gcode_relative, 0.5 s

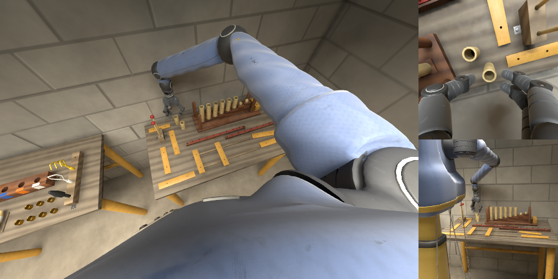R 887 29 119, 0 0 -100, 28 96 0, 52, tips 0 -38 176, 15 37 178, -15 37 178. Base. Head -16 58. Camera 125 -22 923, 50 -14 -85, -28 -96 0

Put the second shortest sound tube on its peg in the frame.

G91 G1 X0.6 Y-0.6 Z-34.2 A0.0 B0.0 C0.0 S38.0
M100 (thumb) 0.0 8.4 -1.1
M100 (index) 0.0 -6.0 -1.1
M100 (middle) 0.0 -6.1 -1.1
